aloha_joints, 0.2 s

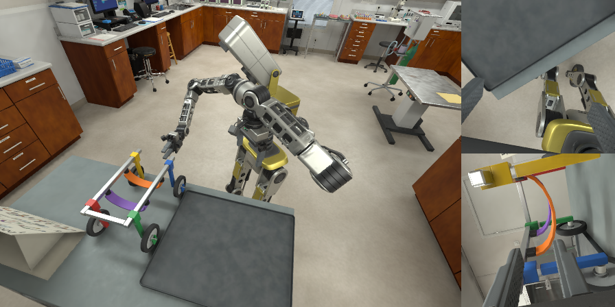R joints 50 63 -92 104 71 31 80, 483 -155 146, 71 70 0, 1 -1 -100, 32. L joints 117 65 -73 128 -53 113 -107, 266 240 388, 0 0 -100, 0 -100 0, 110. Torso joints 478. Base. Camera 616 678 883, -39 -63 -67, -87 50 5
[2.042, 1.137, -1.275, 2.239, -0.923, 1.975, -1.869, 1.00, 0.870, 1.092, -1.609, 1.817, 1.234, 0.548, 1.395, 0.29, 0.478, 0.000, 0.000, 0.000]

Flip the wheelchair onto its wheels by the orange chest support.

done
